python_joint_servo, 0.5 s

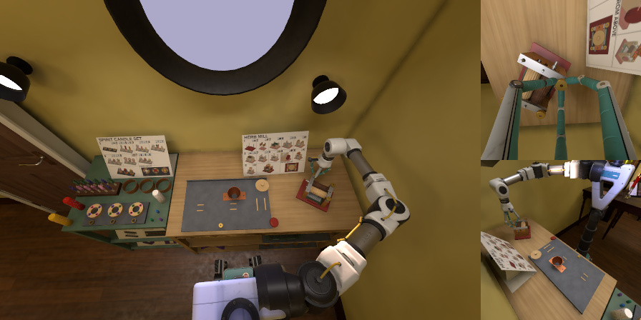R joints 76 65 -86 65 -92 78 -144, 567 -508 152, 2 0 -100, 82 -58 2, 20, tips 0 -15 199, 15 9 199, -15 9 199. Torso joints 522. Base. Camera 46 -18 1184, 54 -4 -84, -8 -100 -1
arm.servo_j([1.325, 1.127, -1.509, 1.133, -1.608, 1.358, -2.521])
arm.gripper.move(0.020)
arm.move_thumb(0.000, -0.015, 0.199)
arm.move_index(0.015, 0.009, 0.199)
arm.move_middle(-0.015, 0.009, 0.199)
torso.move(0.522)
base.move(0.000, 0.000, 0.000)

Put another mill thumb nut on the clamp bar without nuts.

arm.servo_j([1.317, 1.132, -1.510, 1.143, -1.614, 1.341, -2.565])
arm.gripper.move(0.005)
arm.move_thumb(0.000, 0.004, 0.192)
arm.move_index(-0.012, -0.006, 0.187)
arm.move_middle(0.011, -0.006, 0.187)
